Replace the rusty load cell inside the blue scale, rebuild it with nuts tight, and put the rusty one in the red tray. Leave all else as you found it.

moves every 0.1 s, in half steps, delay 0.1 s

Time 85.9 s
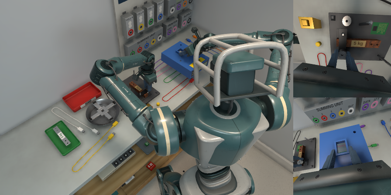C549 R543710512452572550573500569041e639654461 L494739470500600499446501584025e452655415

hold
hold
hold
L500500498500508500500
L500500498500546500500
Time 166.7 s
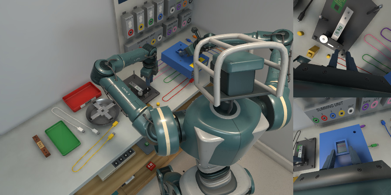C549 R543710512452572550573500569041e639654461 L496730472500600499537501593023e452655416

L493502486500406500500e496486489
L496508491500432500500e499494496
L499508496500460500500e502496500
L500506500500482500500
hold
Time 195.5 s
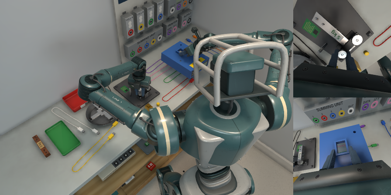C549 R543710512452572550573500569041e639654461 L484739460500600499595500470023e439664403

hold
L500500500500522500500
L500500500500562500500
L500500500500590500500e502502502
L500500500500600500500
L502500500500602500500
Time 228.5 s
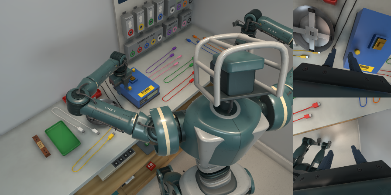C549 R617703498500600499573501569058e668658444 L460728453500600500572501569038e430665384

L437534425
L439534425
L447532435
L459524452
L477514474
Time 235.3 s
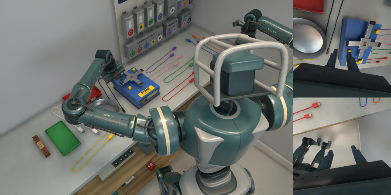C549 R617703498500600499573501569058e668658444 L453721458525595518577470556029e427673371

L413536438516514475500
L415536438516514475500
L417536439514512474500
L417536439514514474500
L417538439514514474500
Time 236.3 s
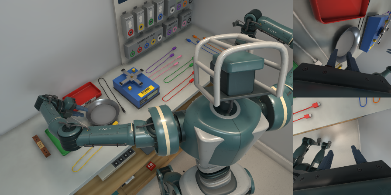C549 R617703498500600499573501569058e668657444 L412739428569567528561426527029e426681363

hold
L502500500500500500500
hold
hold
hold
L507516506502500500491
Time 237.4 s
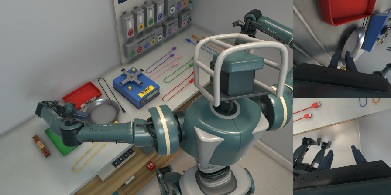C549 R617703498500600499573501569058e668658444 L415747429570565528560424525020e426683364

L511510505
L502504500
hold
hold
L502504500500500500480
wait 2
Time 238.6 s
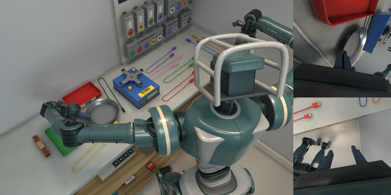C549 R617703498500600499573501569058e668658444 L417748430569566528561425526002e426683363

L507428508500490498500
L517408514500476498500
L532406523502464498500
L548412533502462498500
L561424540500462498500
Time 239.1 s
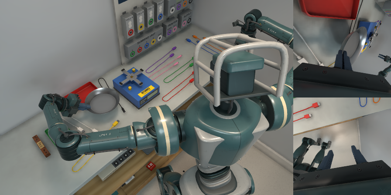C549 R617703498500600499573501569058e668658444 L423727435560567544554426539002e428681347

L568436546500464498500
L574444547503464497500
L578450548503464497500e509508479
L580458548500462498500e502504490
L583466549500462498500e499500506
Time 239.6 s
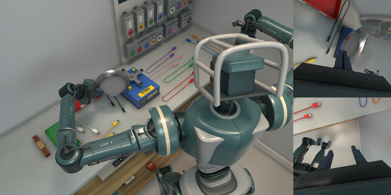C549 R617703498500600499573501569058e668658444 L442713447541567562539426555002e430682339

L585476549500464498500
L585482549501464496500
L585496549501464496500
L582514547500464498500
L564526536502470498500
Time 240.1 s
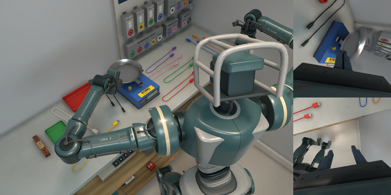C549 R617703498500600499573501569058e668658444 L464712460518568571518426565002e427680351

L535530520503476497500
L509524506502486498500
L502514500500494500500
L502506502
L502502502502500498500
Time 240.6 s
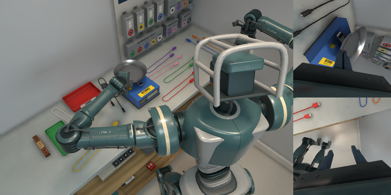C549 R617703498500600499573501569058e668658444 L469717463510567573510426567002e427679357

L500500502
hold
hold
hold
L503504505500500500500
L506510511500498502500
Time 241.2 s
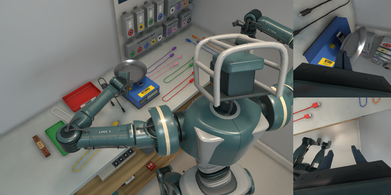C549 R617703498500600499573501569058e668658444 L469718464510567573510426566002e427680358

L506518510
L503522503500500500500
L500522498e500498502
L498520500e500498502
L500512500e500498502
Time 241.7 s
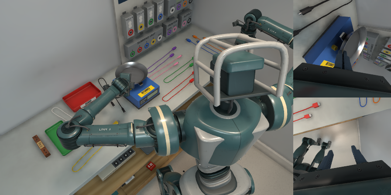C549 R617703498500600499573501569058e668658444 L470723465509568573510427567002e426680360

hold
hold
hold
L500502500498500500515
hold
hold
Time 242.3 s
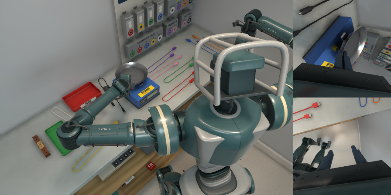C549 R617703498500600499573501569058e668657444 L470724465510568573509427567013e426679360

hold
L499494494
L498484483
L496474472
L495468466
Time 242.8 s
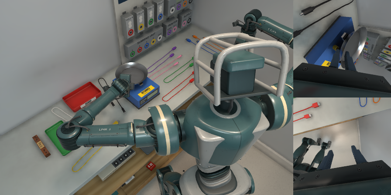C549 R617703498500600499573501569058e668657444 L469722463510568573509427567017e427679357

L496468471
L498470483
L499480496
L500492502
hold
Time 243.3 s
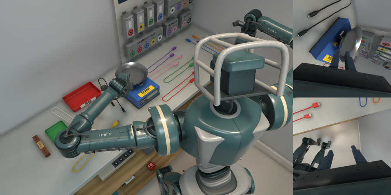C549 R617703498500600499573501569058e668657444 L469715458510568573509427567017e427679352

hold
hold
L475508484494506501523
L448516466487510503500e509512451
L423522448483514504500e516516436
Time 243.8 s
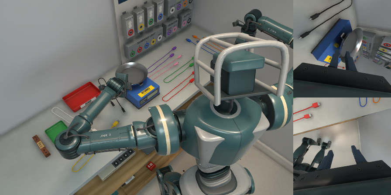C549 R617703498500600499573501569058e668657444 L465716456511570570511429569024e427679350

L411524440481516504500e520516437
L404526434478518505500e518514445
L404528434478520505500
L406528434478520507500
L404526434477520509500
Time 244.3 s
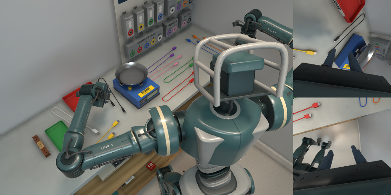C549 R617703498500600499573501569058e668658444 L439723438518583552527445579040e432683334

L404526434477518509500
L403526436479518510500
L403526436479518510500e499502504
L402524433479518512500e499504506
L402524435479518512500e495500511
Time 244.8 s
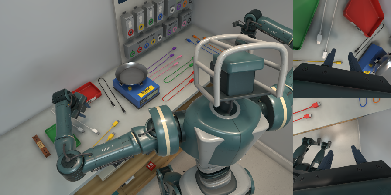C549 R617703498500600499573501569058e668658444 L414730420518593532545463581040e433683333

L402526435479518514500e492494517
L402528435479520514500e493496521
L401524437481520514500
L401524437482518515500
L402524435482518517500
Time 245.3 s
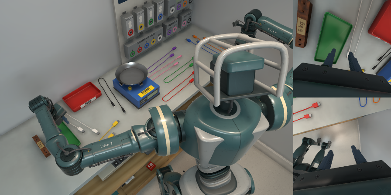C549 R617703498500600499573501569058e668658444 L388736403512598513561483577040e430682339

L401522437482518517500
L405522440484518517500
L422516454487514513500
L446510468492510510500
L470506485494506507500
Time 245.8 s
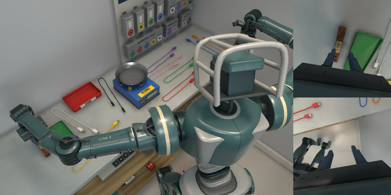C549 R617703498500600499573501569058e668658444 L366741389501600500572499569040e428681347

L489504495
L500502502500500502500
hold
L500500500
hold
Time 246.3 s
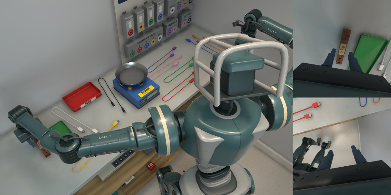C549 R617703498500600499573501569058e668658444 L365741388500600499573501568040e428681347

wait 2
L500522500
L500544500
L500548500
L498538500
L498520500
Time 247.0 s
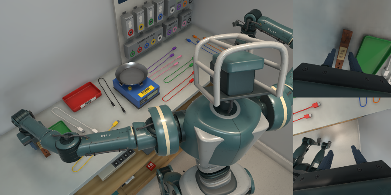C549 R617703498500600499573501569058e668658444 L365750388500600499573501568040e428681349

L500508500
hold
hold
L500498500502500500460
hold
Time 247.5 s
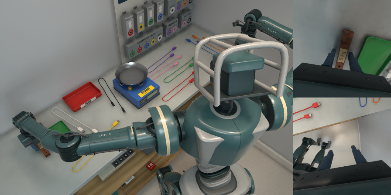C549 R617703498500600499573501569058e668658444 L365751388500600499573501568038e428681349

hold
hold
hold
hold
L500496502
L502474502500502500500
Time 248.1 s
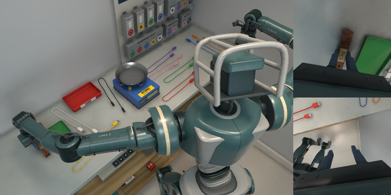C549 R617703498500600499573501569058e668658444 L365751388500600500573500568023e428681349

L504448509500508500500
L520446539500524500500
L535458575500540500500
L545474596498548500500
L546482600500548500500
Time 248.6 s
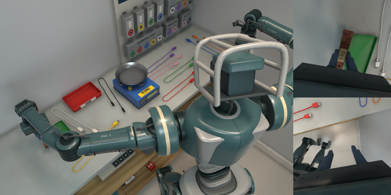C549 R617703498500600499573501569058e668658444 L371740402499600499588501548023e427680352

L548490599500548500500
L546492598500550500500
Re500500500 L548494601500550498500e499490561
L548494601500548498500
L546494600502548500500
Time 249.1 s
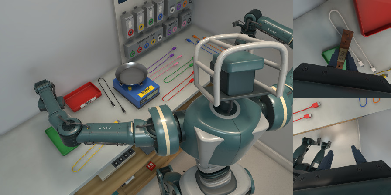C549 R617703498500600499573501569058e668658444 L383738428500600500600500505023e426679366

L548498599500550500500
L548498601500550500500
L548498601500548500500
L547498596500546500500
L543498591500546500500
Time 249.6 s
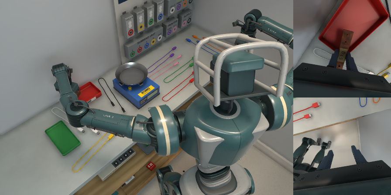C549 R617703498500600499573501569058e668658444 L396738454500600499592500461023e430679388

L534500571502536500500
L524500548502524500500
L511500525500512500500
hold
L500498500
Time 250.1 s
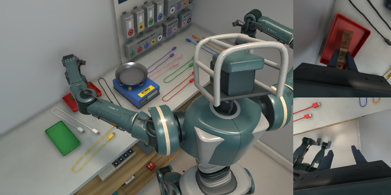C549 R617703498500600499573501569058e668658444 L401738466500600500582500443023e435679399

hold
L500500498
L508510493500502500500
L515522489
L510542490
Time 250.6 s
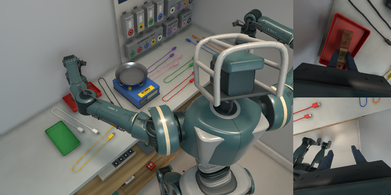C549 R617703498500600499573501569058e668658444 L402739465500600500582500443023e434679398

L503556497
L500552498
L500536500
L500516500
hold
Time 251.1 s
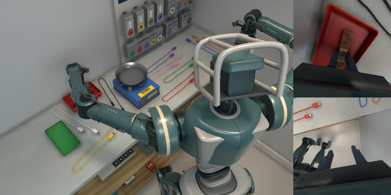C549 R617703498500600499573501569058e668658444 L403750464500600500582500443023e434684397

hold
L500508500500500500523
hold
hold
hold
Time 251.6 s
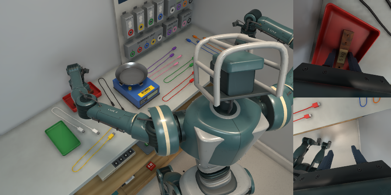C549 R617703498500600499573501569058e668658444 L403751464500600500582499443042e434684397

L500494500
L500476500
L500454500
Re500500500 L501434494e493466486
L503422484
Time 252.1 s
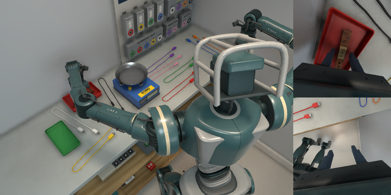C549 R617703498500600499573501569058e668658444 L403744464500600500582500443046e433682396

L507414467
L513410452
L514412444
L515416442
L511434451
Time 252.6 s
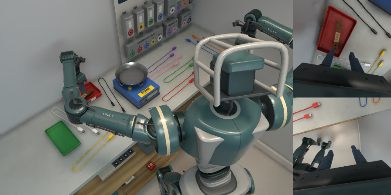C549 R617703498500600499573501569058e668658444 L406722453500600500582500443046e429674383

L508456465
L504478482
hold
hold
hold
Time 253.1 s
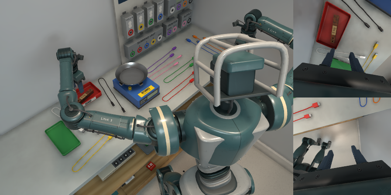C549 R617703498500600499573501569058e668658444 L407713447500600500582500443046e428672376

hold
hold
hold
hold
hold
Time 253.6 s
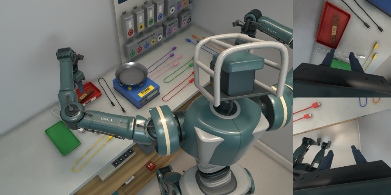C549 R617703498500600499573501569058e668658444 L407714447500600500582500443046e428672376

hold
hold
hold
hold
hold
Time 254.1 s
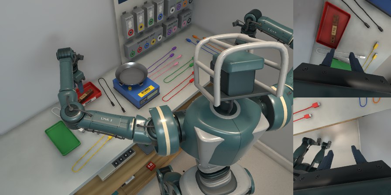C549 R617703498500600499573501569058e668658444 L407714447500600500582500443046e428672376

done
